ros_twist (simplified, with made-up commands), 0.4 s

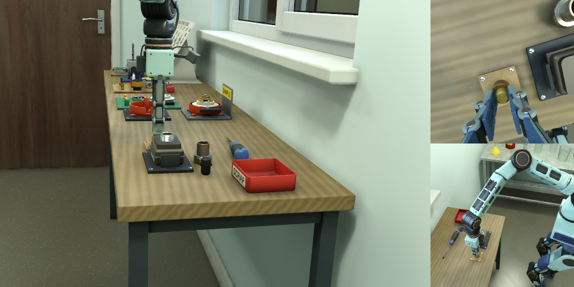R 460 368 856, 0 -1 -100, 19 -98 1, 19. Base. Camera 587 -805 1139, 1 96 -26, 100 0 4

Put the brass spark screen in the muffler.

twist: {linear: {x: 0.000, y: 0.000, z: 0.008}, angular: {x: 0.02, y: 0.00, z: 0.00}}
gripper: {position: 0.015}
cmd_vel: {linear: {x: 0.000, y: 0.000}, angular: {z: 0.000}}
